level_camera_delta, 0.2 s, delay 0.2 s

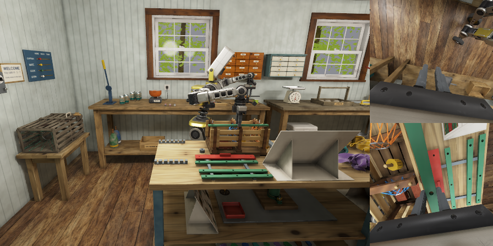R 339 354 1201, 0 100 0, 5 -1 -100, 25. L 669 311 2089, 0 100 0, -100 0 -3, 19. Base. Camera 1403, 0 28 96, 100 -1 0

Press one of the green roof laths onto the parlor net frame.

R524494551501500500475
